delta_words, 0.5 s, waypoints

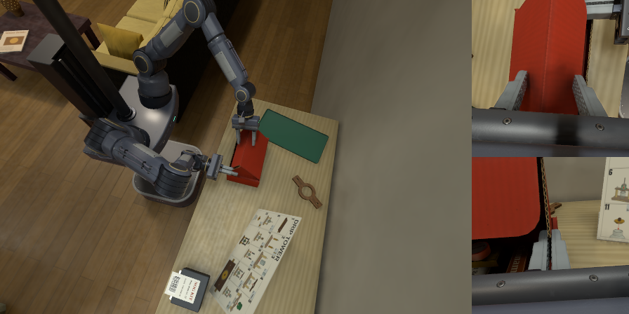R 31 921 335, 97 9 -24, -24 -1 -97, 3. L 77 852 457, 8 86 -50, -95 21 23, 57. Base. Camera 1027, 3 91 41, 100 -4 0

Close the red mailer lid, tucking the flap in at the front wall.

R left 12 up 1 away 4 tipright 1 open 13 L right 1 away 1 tipaway 0 close 14 B500500500
